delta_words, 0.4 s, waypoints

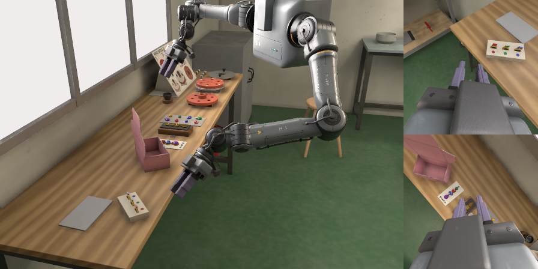R -170 474 1683, -48 83 -29, -69 -15 71, 28. L -83 672 1026, -61 62 -49, -50 18 85, 28. Base. Camera 767, 0 42 91, 100 1 0

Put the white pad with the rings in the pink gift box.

R right 0 tipaway 0 L left 133 down 10 away 35 tipaway 17 cw 1 tipright 10
